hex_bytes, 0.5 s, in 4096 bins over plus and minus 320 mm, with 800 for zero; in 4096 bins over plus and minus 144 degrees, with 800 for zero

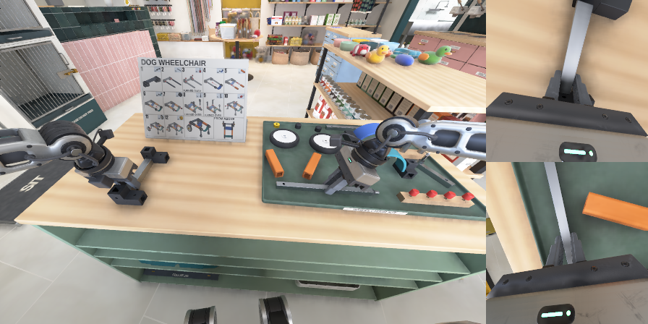R 251 387 303, -34 94 3, 10 0 100, 15. L -336 391 316, 1 97 26, 100 0 -6, 23. Base. Head -7 43. Camera 409, 0 69 73, 100 0 0

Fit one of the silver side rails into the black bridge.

8387F8788800800800FFF800800800800800800FF3800800800800800
